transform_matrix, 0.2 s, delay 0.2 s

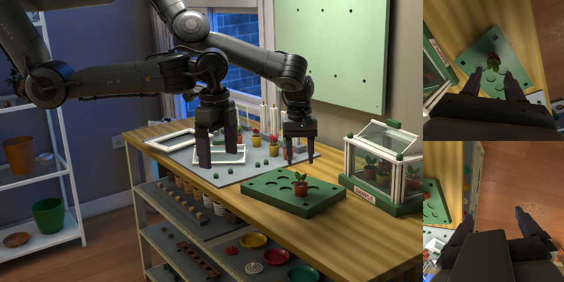R 463 21 265, 0 0 -100, 0 -100 0, 94. L 502 360 142, 1 0 -100, -86 -50 0, 49. Base. Camera 1068 -785 643, -58 75 -32, 80 59 -7
right matrix: 1.000 0.000 0.000 0.463 0.000 -1.000 -0.001 0.021 0.000 0.001 -1.000 0.265; gripper: 0.094
left matrix: 0.503 -0.864 0.006 0.502 -0.864 -0.503 -0.004 0.360 0.007 -0.003 -1.000 0.142; gripper: 0.049
base: 0.000 0.000 0.000

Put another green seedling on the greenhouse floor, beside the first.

right matrix: 1.000 0.000 0.000 0.463 0.000 -1.000 0.000 0.022 0.000 0.000 -1.000 0.264
left matrix: 0.535 -0.845 -0.004 0.458 -0.845 -0.535 0.004 0.429 -0.005 0.002 -1.000 0.159; gripper: 0.058
